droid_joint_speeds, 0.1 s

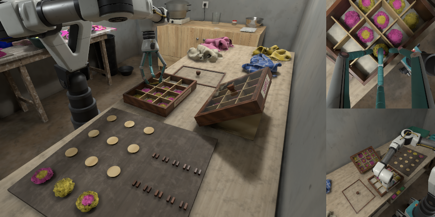R joints 108 -22 -103 89 -87 88 91, 321 230 36, 22 -19 -96, -93 -33 -15, 55, tips 0 -34 200, 32 18 200, 27 -15 166. Torso joints 269. Base. Camera 879 -474 472, -48 68 -56, 82 57 -1

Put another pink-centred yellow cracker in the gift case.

[0.00, 0.00, 0.00, 0.00, 0.00, 0.00, 0.00, 0.68, 0.000, -0.113, 0.010, 0.096, 0.096, 0.013, 0.000, 0.000, 0.000, 0.000, 0.000, 0.000, 0.00]
